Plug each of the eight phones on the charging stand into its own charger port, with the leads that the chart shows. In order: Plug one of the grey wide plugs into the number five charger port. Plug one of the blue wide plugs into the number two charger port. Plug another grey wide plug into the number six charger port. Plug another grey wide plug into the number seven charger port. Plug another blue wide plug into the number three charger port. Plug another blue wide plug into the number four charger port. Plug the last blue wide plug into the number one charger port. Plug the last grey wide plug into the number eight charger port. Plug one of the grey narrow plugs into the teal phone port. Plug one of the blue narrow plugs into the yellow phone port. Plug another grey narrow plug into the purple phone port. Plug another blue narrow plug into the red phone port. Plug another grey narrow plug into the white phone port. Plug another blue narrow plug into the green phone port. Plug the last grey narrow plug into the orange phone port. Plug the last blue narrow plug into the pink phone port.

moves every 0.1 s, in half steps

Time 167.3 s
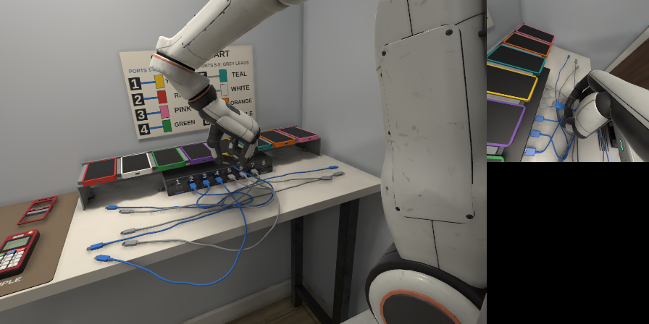C521 R484566413483597518597513521000t523559655i527576658m509564589r486561579l468560572e535475320

R412524456498472502500
R416538455497480503500
R424548456497490503500
R430552466
R436550482
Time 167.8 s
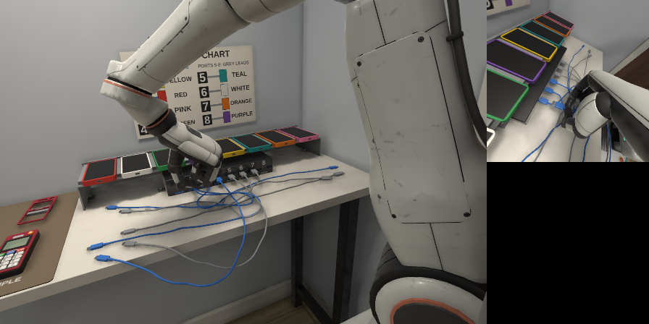C521 R463575403481597514593513536000t523559655i527576658m509564589r486561579l468560572e526477322

R454536504
R473520521
R484508525
R491504521
R497502512t504518489i503482488m500500499
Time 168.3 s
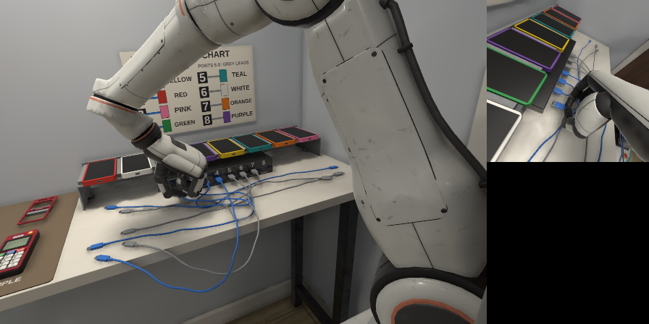C521 R453583405481597514593514535000t523559655i527576658m509564589r486561579l468560572e518481327

Rt504516491i503483490r500501499
Rt503512493i502487492m500500498l501500499
Rt503510495i502490494m500500499
Rl501500500
R500496502504500491500m500500501
